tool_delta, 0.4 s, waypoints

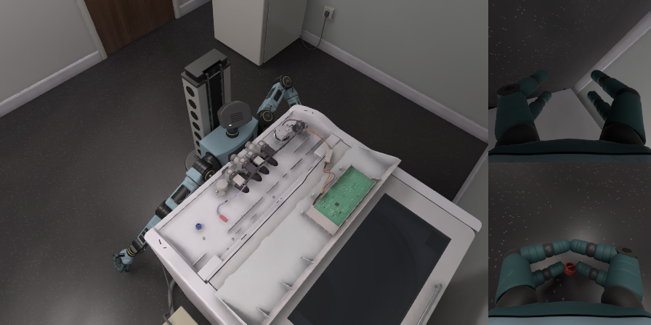R -686 1859 470, -69 59 -43, -53 0 85, 0, tips 19 -6 109, 19 7 109, -19 15 109, -19 -15 109. L 521 1685 1108, 51 65 -57, 81 -58 7, 60, tips 19 38 131, 19 -38 131, -19 -38 131, -19 38 131. Camera 1902, 2 84 54, 100 -2 0

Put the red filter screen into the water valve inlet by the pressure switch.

R587501437t500502499i500499499m500497499r500503499 L447563431500500500501t500500500i500500500m500500500r500500500
